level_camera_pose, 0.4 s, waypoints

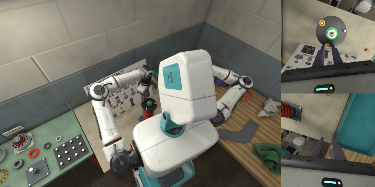R 335 829 676, 1 100 0, 70 0 71, 36. L 42 830 590, -1 100 0, -50 -1 -87, 25. Base. Camera 1856, 2 80 61, 100 -2 0
R584707419501600500570500571036 L511708398499600500450499413025 B500500500

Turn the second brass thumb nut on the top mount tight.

R584707419500600500570500572036 L511707395500600500536500407025
